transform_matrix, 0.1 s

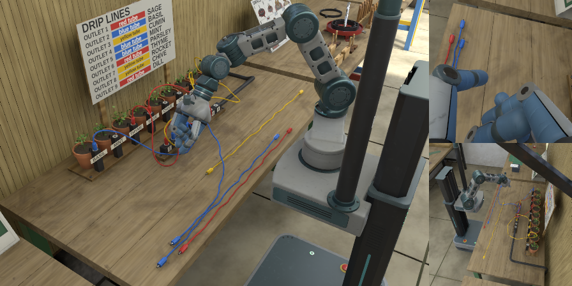R 428 273 193, 10 64 -76, 82 -49 -30, 20, tips 0 -37 158, -17 0 123, 0 2 149, 23 0 94. Base. Camera -217 1057 916, 45 -68 -58, -84 -54 -1
matrix: 0.562 0.821 0.100 0.428 0.598 -0.487 0.637 0.273 0.571 -0.298 -0.765 0.193; gripper: 0.020; thumb: 0.000 -0.037 0.158; index: -0.017 0.000 0.123; middle: 0.000 0.002 0.149; ring: 0.023 0.000 0.094
base: 0.000 0.000 0.000

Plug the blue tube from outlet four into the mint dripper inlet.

matrix: 0.513 0.858 -0.015 0.398 0.658 -0.381 0.650 0.316 0.552 -0.343 -0.760 0.180; thumb: 0.000 -0.038 0.158; index: -0.024 0.000 0.113; ring: 0.024 0.000 0.098
